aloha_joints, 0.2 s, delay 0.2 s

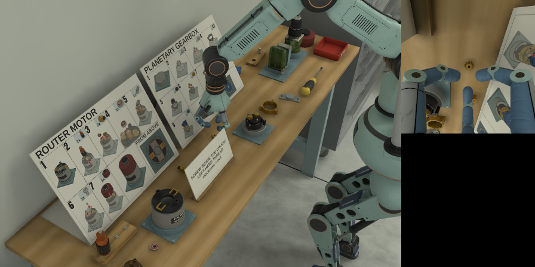R joints -35 42 85 -6 47 62, 444 330 51, -2 -1 -100, 92 -39 -1, 27, tips 0 -22 132, 19 11 133, -19 10 133. Torso joints 256. Base. Camera -172 1388 1086, 40 -64 -66, -84 -54 0
[-0.612, 0.729, 1.486, -0.113, 0.820, 1.088, 0.19, 0.000, -0.022, 0.132, 0.019, 0.011, 0.133, -0.019, 0.010, 0.133, 0.256, 0.000, 0.000, 0.000]

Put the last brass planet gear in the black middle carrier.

[-0.610, 0.745, 1.494, -0.118, 0.785, 1.076, 0.19, 0.000, -0.022, 0.132, 0.019, 0.011, 0.133, -0.019, 0.010, 0.133, 0.256, 0.000, 0.000, 0.000]
